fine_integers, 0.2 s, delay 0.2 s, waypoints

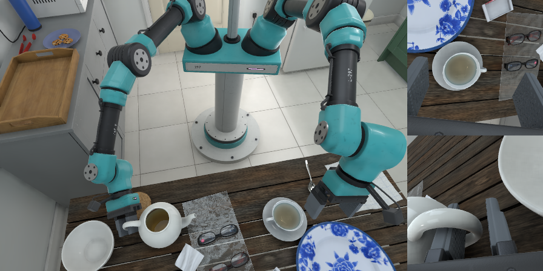R 944 -297 54, 87 36 -33, 20 -88 -43, 26. L 892 245 236, 41 -19 -89, 19 -94 29, 94. Camera 1098 -24 817, -57 -8 -82, -9 100 -3
94377,-29674,5392,-22295,929,-14407,2598,89205,24497,23587,28128,3654,5793,9400

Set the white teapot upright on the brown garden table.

94166,-29909,5878,-22272,-659,-15677,2601,89162,24505,23606,28129,3660,5795,9400
